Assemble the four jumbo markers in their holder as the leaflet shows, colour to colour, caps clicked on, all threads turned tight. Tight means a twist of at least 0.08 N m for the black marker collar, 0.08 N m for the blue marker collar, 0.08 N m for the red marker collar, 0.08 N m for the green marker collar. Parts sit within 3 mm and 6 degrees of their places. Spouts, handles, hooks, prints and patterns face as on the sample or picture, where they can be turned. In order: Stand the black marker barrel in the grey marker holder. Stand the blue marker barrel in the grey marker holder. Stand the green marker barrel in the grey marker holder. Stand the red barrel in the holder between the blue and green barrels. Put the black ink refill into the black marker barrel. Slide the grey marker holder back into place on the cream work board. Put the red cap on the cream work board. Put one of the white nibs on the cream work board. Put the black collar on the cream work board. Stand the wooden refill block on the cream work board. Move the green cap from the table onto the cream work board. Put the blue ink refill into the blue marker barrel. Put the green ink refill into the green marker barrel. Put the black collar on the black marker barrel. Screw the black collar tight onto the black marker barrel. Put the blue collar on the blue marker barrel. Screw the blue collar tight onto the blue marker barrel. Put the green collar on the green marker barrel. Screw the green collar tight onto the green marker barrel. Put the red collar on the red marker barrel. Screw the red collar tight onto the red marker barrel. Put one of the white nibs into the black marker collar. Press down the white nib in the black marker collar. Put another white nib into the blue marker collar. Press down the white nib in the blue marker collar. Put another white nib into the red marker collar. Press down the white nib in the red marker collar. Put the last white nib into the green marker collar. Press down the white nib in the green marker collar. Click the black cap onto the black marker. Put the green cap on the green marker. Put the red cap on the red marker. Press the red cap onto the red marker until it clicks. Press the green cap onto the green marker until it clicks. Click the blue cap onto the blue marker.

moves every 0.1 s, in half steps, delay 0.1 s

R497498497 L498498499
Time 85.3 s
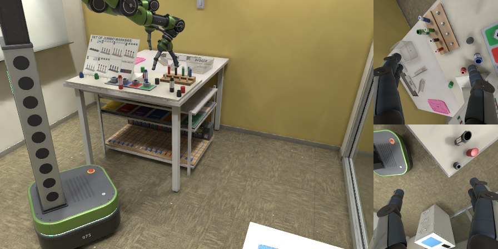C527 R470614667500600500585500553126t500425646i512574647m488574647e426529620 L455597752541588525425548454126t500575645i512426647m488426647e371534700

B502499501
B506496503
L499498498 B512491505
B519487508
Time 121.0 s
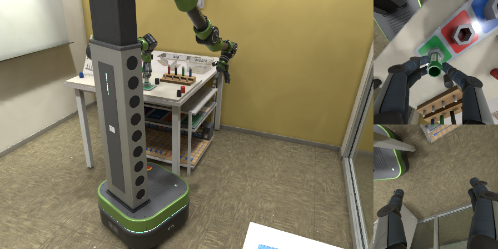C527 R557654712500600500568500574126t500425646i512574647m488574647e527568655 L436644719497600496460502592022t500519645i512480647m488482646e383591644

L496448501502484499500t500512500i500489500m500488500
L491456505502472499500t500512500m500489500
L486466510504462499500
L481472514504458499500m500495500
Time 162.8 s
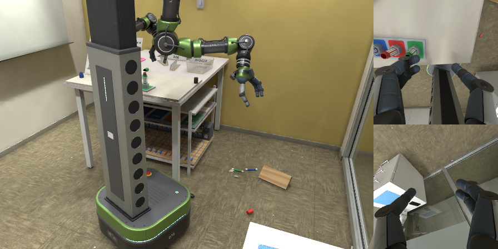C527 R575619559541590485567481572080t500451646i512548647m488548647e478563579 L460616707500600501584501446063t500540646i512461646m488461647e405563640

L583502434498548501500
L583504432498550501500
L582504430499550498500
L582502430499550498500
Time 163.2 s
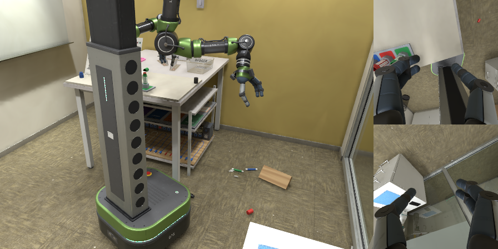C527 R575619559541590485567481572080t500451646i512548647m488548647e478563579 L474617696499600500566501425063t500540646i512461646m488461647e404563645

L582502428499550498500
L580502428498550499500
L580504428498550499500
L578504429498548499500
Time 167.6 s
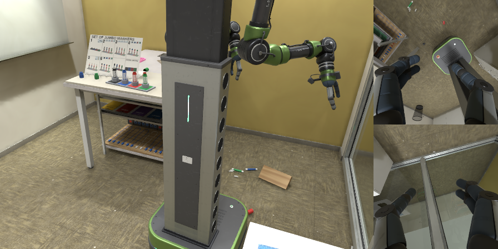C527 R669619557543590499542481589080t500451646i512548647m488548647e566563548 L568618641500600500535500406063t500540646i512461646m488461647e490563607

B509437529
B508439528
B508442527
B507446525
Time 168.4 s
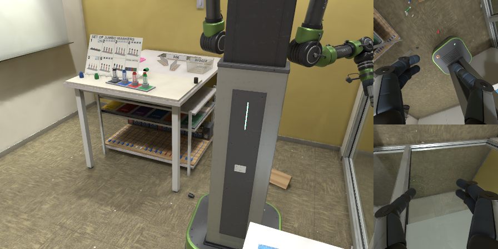C527 R713619567543590505528481594080t500451646i512548647m488548647e615563542 L601618635500600500549500413063t500540646i512461646m488461647e531563589

B504469514
B503475511
B502480509
B502487506
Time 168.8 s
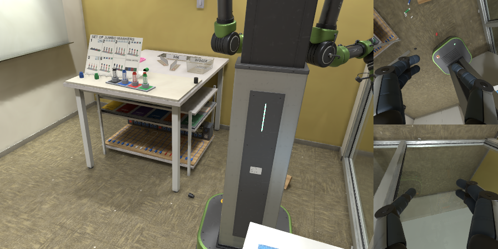C527 R725619570543590507524481595080t500451646i512548647m488548647e628563542 L610618634500600500552500415063t500540646i512461646m488461647e542563585

B501493504
hold
hold
hold
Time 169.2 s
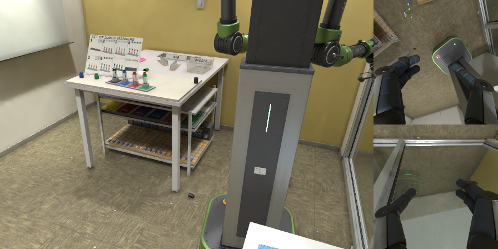C527 R727619572543590507523481595080t500451646i512548647m488548647e632563542 L612618634500600500553500415063t500540646i512461646m488461647e546564584

hold
hold
hold
R499502498 L499502498
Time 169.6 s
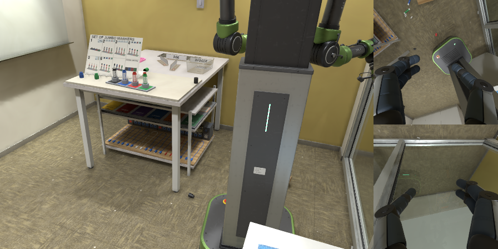C527 R727619572543590507523481595080t500451646i512548647m488548647e632563542 L611618634500600500553500415063t500540646i512461646m488461647e546563584

R498506499e500508500 L498508499e500508500
R497514497e500518500 L497516497e500518500
R497524497e500528500 L497524497e500528500
R498532499e500536500 L498532499e500536500
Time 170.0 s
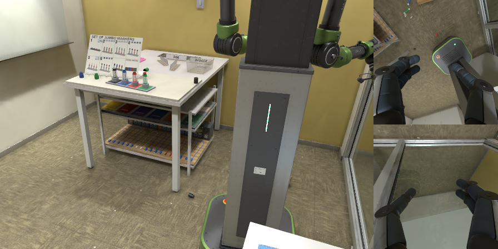C527 R727621571543590507523481595080t500451646i512548647m488548647e632564542 L611620634500600500553500415063t500540646i512461646m488461647e546564584

R498540499e500542500 L499540498e500542500
R500548500e500548500 L500548500e500548500
R499556498e500552500 L499556498e500552500
R499564498e500554500 L498562499e500554500
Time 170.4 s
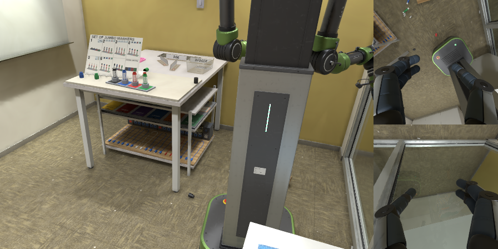C527 R727628572543590507523481595080t500451646i512548647m488548647e632570542 L612627634500600500553500415063t500540646i512461646m488461647e546571584

R498562499e500554500 L498562499e500554500
R498558499e500554500 L498560499e500554500
R498554499e500554500 L498556499e500554500
R498552499e500554500 L498552499e500554500
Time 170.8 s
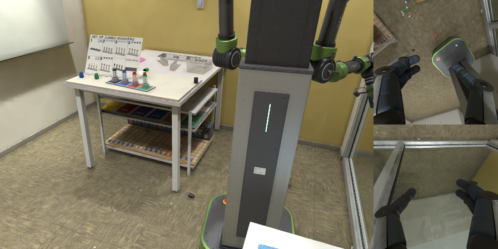C527 R727638572543590507523481595080t500451646i512548647m488548647e632579542 L611637634500600500553500415063t500540646i512461646m488461647e546580584

R499552498e500554500 L499552498e500554500
R499552498e500554500 L499552498e500554500
R499552498e500554500 L499552498e500554500
R498552499e500554500 L498554499e500554500
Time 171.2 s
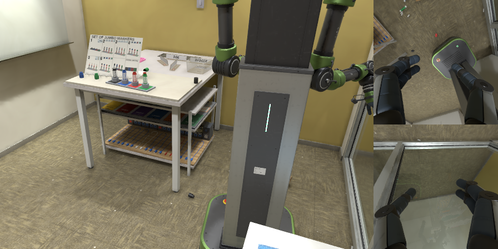C527 R727647572543590507523481595080t500451646i512548647m488548647e632588542 L611646634500600500553500415063t500540646i512461646m488461647e546589584

R498552499e500554500 L498552499e500554500
R498554499e500554500 L498554499e500554500
R499554498e500554500 L499552498e500554500
R499552498e500554500 L499552498e500554500
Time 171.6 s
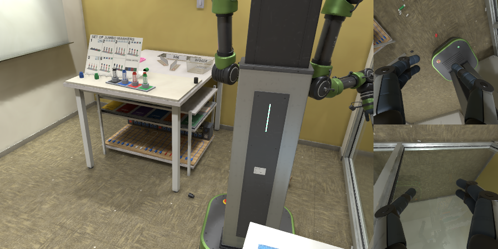C527 R727656571543590507523481595080t500451646i512548647m488548647e632597542 L611655634500600500553500415063t500540646i512461646m488461647e546597584

R499550498e500554500 L499552498e500554500
R499550498e500554500 L498550499e500554500
R498550499e500554500 L498550499e500554500
R498554499e500554500 L498554499e500554500
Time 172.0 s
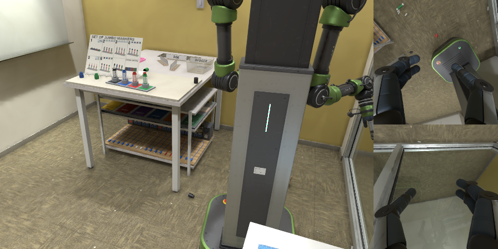C527 R727665571543590507523481595080t500451646i512548647m488548647e632606542 L611664634500600500553500415063t500540646i512461646m488461647e546606584

R498554501e500554500 L499556498e500554500
R500554500e500554500 L499554498e501554502
R500552500e500554500 L500552500e501554502
R499550498e500554500 L500550500e501554502
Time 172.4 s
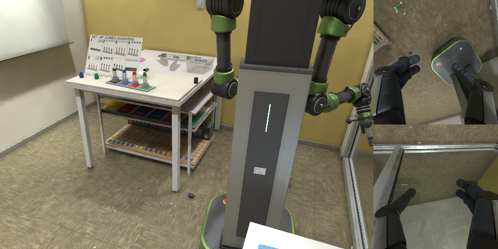C527 R727674572543590507523481595080t500451646i512548647m488548647e632615542 L611673634500600500553500415063t500540646i512461646m488461647e545615584

R499554498e500554500 L498554499e500554500
R498554499e500554500 L498554499e500554500
R498552499e500554500 L498552499e500554500
R498552499e500554500 L499554498e500554500
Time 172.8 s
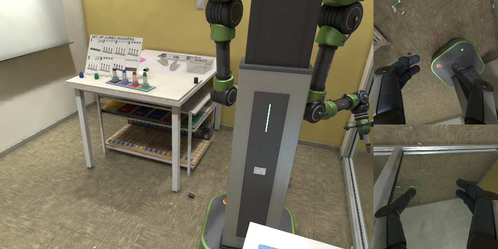C527 R727683572543590507523481595080t500451646i512548647m488548647e632624542 L611682634500600500553500415063t500540646i512461646m488461647e546624584

R499550498e500554500 L499552498e500554500
R499552498e500554500 L499552498e500554500
R499552498e500554500 L499552498e500554500
R500552500e500554500 L500552500e500554500
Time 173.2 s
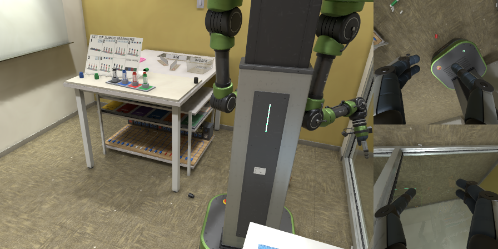C527 R727691571543590507523481595080t500451646i512548647m488548647e632632542 L611690634500600500553500415063t500540646i512461646m488461647e546633584

R500552500e500554500 L498552501e500554500
R498554501e500554500 L498554501e500554500
R498554499e500554500 L498554499e500554500
R498552499e500554500 L499554498e500554500
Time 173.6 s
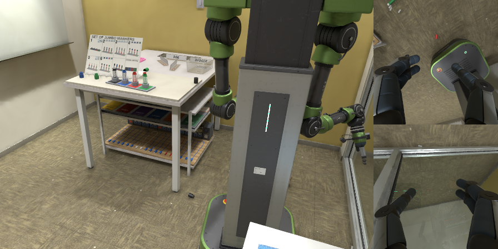C527 R727700572543590507523481595080t500451646i512548647m488548647e632641542 L611699634500600500553500415063t500540646i512461646m488461647e546642584

R499552498e500554500 L499552498e500554500
R499550498e500554500 L499552498e500554500
R499552498e500554500 L499552498e500554500
R499550498e500554500 L499550498e500554500
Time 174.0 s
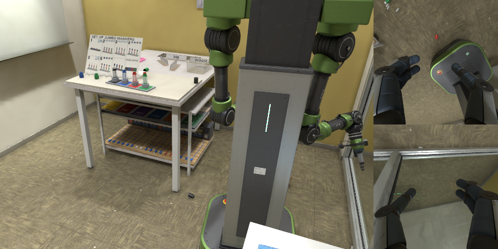C527 R727709571543590507523481595080t500451646i512548647m488548647e632650542 L611708634500600500553500415063t500540646i512461646m488461647e546651584

R499548498e500554500 L499546498e500554500
R500540500e500554500 L498540501e500554500
R498532501e500544500 L498532501e500544500
R498522501e500530500 L498522501e500530500
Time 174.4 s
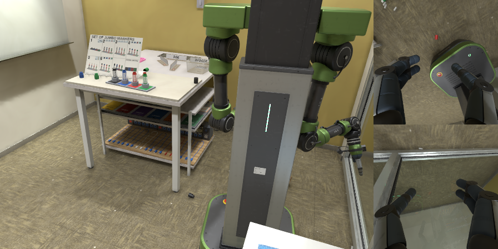C527 R727717571543590507523481595080t500451646i512548647m488548647e632659542 L611716634500600500553500415063t500540646i512461646m488461647e545660584

Re500516500 L500512500e500516500
R499506498
hold
hold
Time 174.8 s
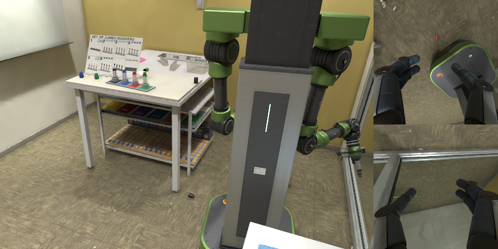C527 R727719571543590507523481595080t500451646i512548647m488548647e632663542 L611718634500600500553500415063t500540646i512461646m488461647e546664584

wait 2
L499502498
R500506500 L499506498
R500512500e500512500 L499514498e500512500
R498522501e500524500 L498522499e500524500
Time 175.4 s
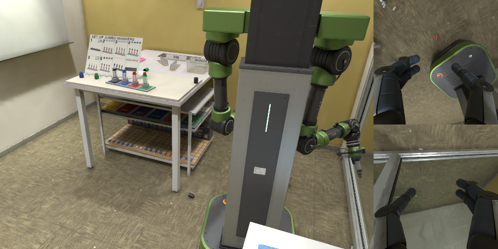C527 R727719571543590507523481595080t500451646i512548647m488548647e632663542 L611719634500600500553500415063t500540646i512461646m488461647e546664584

R498530499e500534500 L498530499e500534500
R498538499e500540500 L498536501e500542500
R499544498e500548500 L500544500e500546500
R499552498e500552500 L500554500e500552500
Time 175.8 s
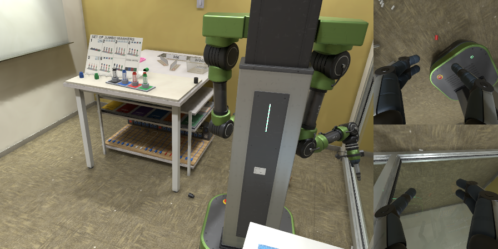C527 R727725572543590507523481595080t500451646i512548647m488548647e632668542 L611724634500600500553500415063t500540646i512461646m488461647e546668584

R499560498e500554500 L499562498e500554500
R499564498e500554500 L499566498e500554500
R499560498e500554500 L499560498e500554500
R500558500e500554500 L499558498e500554500
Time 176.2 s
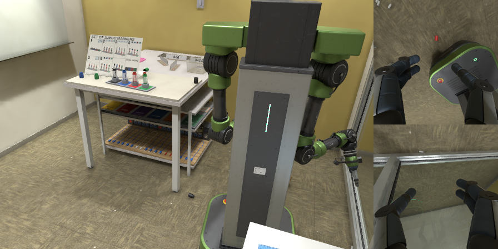C527 R727735571543590507523481595080t500451646i512548647m488548647e632676542 L611734634500600500553500415063t500540646i512461646m488461647e546677584

R498554501e500554500 L498554499e500554500
R498554501e500554500 L498554499e500554500
R499554498e500554500 L498554501e500554500
R499552498e500554500 L500552500e500554500
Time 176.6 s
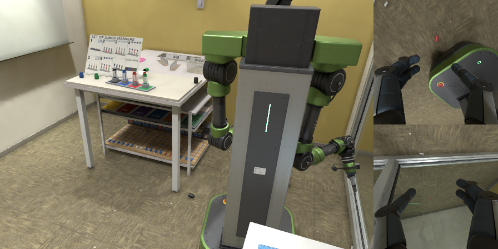C527 R727744572543590507523481595080t500451646i512548647m488548647e632685542 L611743634500600500553500415063t500540646i512461646m488461647e545686584

R499552498e500554500 L500552500e500554500
R500550500e500554500 L500550500e500554500
R500554500e500554500 L499554498e500554500
R500552500e500554500 L499554498e500554500
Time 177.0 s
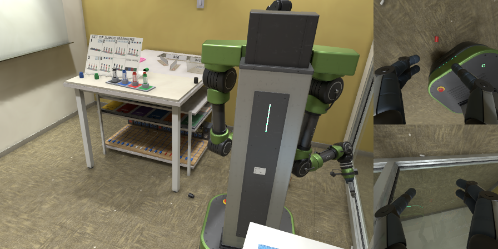C527 R727753571543590507523481595080t500451646i512548647m488548647e632694542 L611752634500600500553500415063t500540646i512461646m488461647e546694584

R498552501e500554500 L499552498e500554500
R498550501e500554500 L500550500e500554500
R499550498e500554500 L500550500e500554500
R499554498e500554500 L500554500e500554500
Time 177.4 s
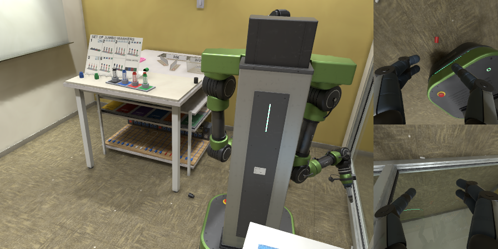C527 R727762572543590507523481595080t500451646i512548647m488548647e632703542 L611761634500600500553500415063t500540646i512461646m488461647e546703584

R499554498e500554500 L498556501e500554500
R500554500e500554500 L498554499e500554500
R500552500e500554500 L499552498e500554500
R500552500e500554500 L499550498e500554500
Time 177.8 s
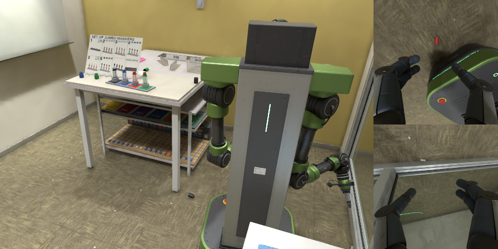C527 R727771571543590507523481595080t500451646i512548647m488548647e632712542 L611770634500600500553500415063t500540646i512461646m488461647e546712584

R499550498e500554500 L500552500e500554500
R499554498e500554500 L500554500e500554500
R499552498e500554500 L500554500e500554500
R498552501e500554500 L500552500e500554500
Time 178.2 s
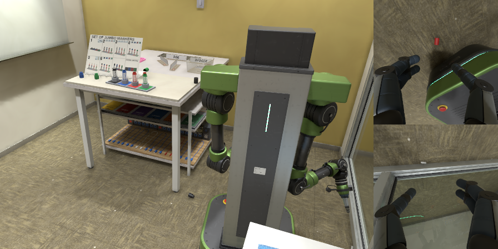C527 R727779571543590507523481595080t500451646i512548647m488548647e632720542 L611779634500600500553500415063t500540646i512461646m488461647e546721584

R498552501e500554500 L499552498e500554500
R498552501e500554500 L499552498e500554500
R500554500e500554500 L499552498e500554500
R500554500e500554500 L498554501e500554500
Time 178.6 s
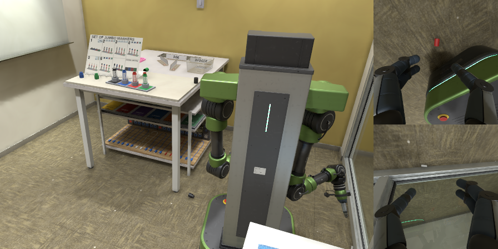C527 R727788571543590507523481595080t500451646i512548647m488548647e632729542 L611787634500600500553500415063t500540646i512461646m488461647e546730584

R500552500e500554500 L498554501e500554500
R499552498e500554500 L498552501e500554500
R499552498e500554500 L500552500e500554500
R499554498e500554500 L500554500e500554500
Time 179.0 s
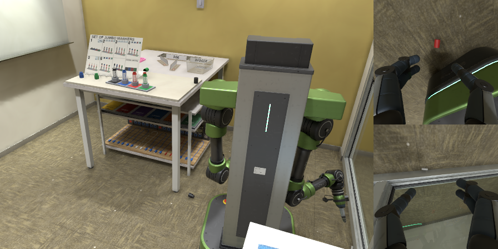C527 R727797571543590507523481595080t500451646i512548647m488548647e632738542 L611796634500600500553500415063t500540646i512461646m488461647e546739584

R500552500e500554500 L500554500e500554500
R500550500e500554500 L500552500e500554500
R500552500e500554500 L500552500e500554500
R500552500e500554500 L499552498e500554500
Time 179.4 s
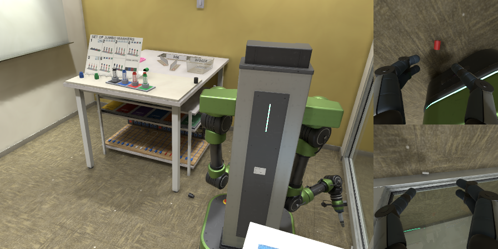C527 R727806571543590507523481595080t500451646i512548647m488548647e632747542 L611805634500600500553500415063t500540646i512461646m488461647e546748584

R500552500e500554500 L499550498e500554500
R500546500e500554500 L499546498e500554500
R500540500e500554500 L500540500e500554500
R500532500e500544500 L500534500e500544500
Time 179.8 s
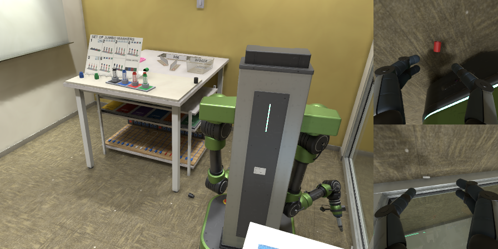C527 R727814571543590507523481595080t500451646i512548647m488548647e632756542 L611813634500600500553500415063t500540646i512461646m488461647e546756584

R498524499e500532500 L500524500e500532500
R500514500e500518500 L500514500e500518500
R500508500 L500508500
hold
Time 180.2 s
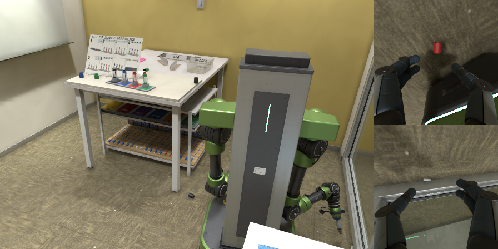C527 R727818571543590507523481595080t500451646i512548647m488548647e632762542 L611817634500600500553500415063t500540646i512461646m488461647e546763584

hold
hold
R511518495 L500516500t500497500i500502501m500503500
R525538491 L502536499t500495500i500505501m500505500
R544566486 L503562497i500505500
